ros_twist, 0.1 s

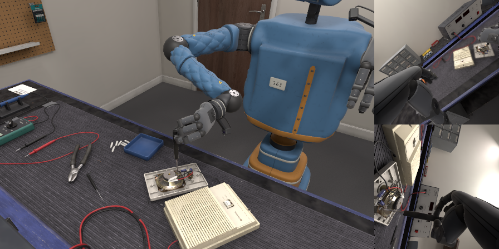R 656 -183 138, 64 -71 -30, 76 55 34, 0, tips 17 35 107, 25 56 110, 6 45 64, -14 43 56. L 439 202 280, 0 0 -100, -100 0 0, 96, tips 17 13 122, 29 -106 123, 6 -107 125, -18 -107 121. Camera 1105 159 548, -69 -46 -55, -55 83 0

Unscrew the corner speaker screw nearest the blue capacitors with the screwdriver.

right_twist: {linear: {x: 0.003, y: 0.011, z: 0.000}, angular: {x: -0.06, y: -0.06, z: 0.69}}
right_gripper: {position: 0.000}
right_thumb: {thumb_x: 0.000, thumb_y: 0.000, thumb_z: 0.000}
right_index: {index_x: 0.000, index_y: 0.000, index_z: 0.000}
right_middle: {middle_x: 0.000, middle_y: 0.000, middle_z: 0.000}
right_ring: {ring_x: 0.000, ring_y: 0.000, ring_z: 0.000}
left_twist: {linear: {x: 0.000, y: 0.000, z: 0.000}, angular: {x: 0.00, y: 0.00, z: 0.00}}
left_gripper: {position: 0.096}
left_thumb: {thumb_x: 0.000, thumb_y: 0.000, thumb_z: 0.000}
left_index: {index_x: 0.000, index_y: 0.000, index_z: 0.000}
left_middle: {middle_x: 0.000, middle_y: 0.000, middle_z: 0.000}
left_ring: {ring_x: 0.000, ring_y: 0.000, ring_z: 0.000}
